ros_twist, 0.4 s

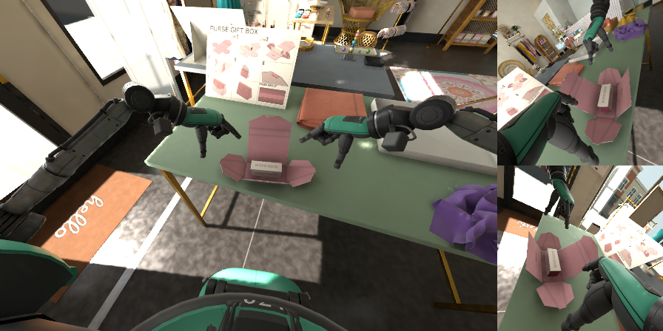R 476 -139 919, 1 19 -98, 59 79 16, 71, tips 15 -12 123, 15 105 124, 6 44 74, -10 40 66, -22 39 60. L 469 142 920, 1 -19 -98, -59 79 -16, 72, tips 15 12 123, 16 -106 124, 6 -44 75, -10 -40 66, -21 -39 59. Base. Camera 142 11 1269, 60 9 -80, 13 -99 -2

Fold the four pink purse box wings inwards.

right_twist: {linear: {x: -0.001, y: 0.007, z: -0.017}, angular: {x: 0.01, y: 0.15, z: -0.70}}
right_gripper: {position: 0.071}
right_thumb: {thumb_x: 0.000, thumb_y: 0.000, thumb_z: 0.000}
right_index: {index_x: 0.000, index_y: 0.000, index_z: 0.000}
right_middle: {middle_x: 0.000, middle_y: 0.000, middle_z: 0.000}
right_ring: {ring_x: 0.000, ring_y: 0.000, ring_z: 0.000}
right_little: {little_x: 0.000, little_y: 0.000, little_z: 0.000}
left_twist: {linear: {x: 0.001, y: -0.006, z: -0.019}, angular: {x: -0.02, y: 0.16, z: 0.71}}
left_gripper: {position: 0.072}
left_thumb: {thumb_x: 0.000, thumb_y: 0.000, thumb_z: 0.000}
left_index: {index_x: 0.000, index_y: 0.000, index_z: 0.000}
left_middle: {middle_x: 0.000, middle_y: 0.000, middle_z: 0.000}
left_ring: {ring_x: 0.000, ring_y: 0.000, ring_z: 0.000}
left_little: {little_x: 0.000, little_y: 0.000, little_z: 0.000}
cmd_vel: {linear: {x: 0.000, y: 0.000}, angular: {z: 0.000}}
